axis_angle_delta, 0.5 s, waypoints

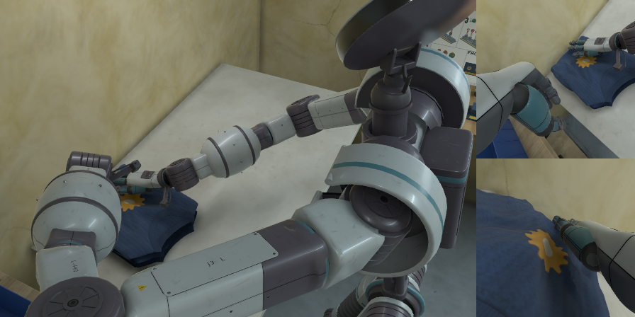R 777 -73 825, 36 -4 -93, 93 8 35, 35, tips 72 128 92, 37 177 120, 6 190 126. L 623 222 1086, -15 7 -99, -89 41 17, 28, tips 21 -34 153, 30 -82 155, 6 -82 155. Base. Camera -29 789 1989, 33 -68 -66, -90 -43 -1

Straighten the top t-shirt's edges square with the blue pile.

right position: -0.1 -0.6 -2.5; rotation: -0.47 -0.86 -0.21 0.2; index: 0.0 0.0 0.0; middle: 0.0 0.0 0.0
left position: 0.0 0.0 0.0; rotation: 0.10 -0.82 0.57 0.4; gripper: 2.8; thumb: 0.0 0.1 0.0; index: 0.0 0.0 0.0; middle: 0.0 0.0 0.0
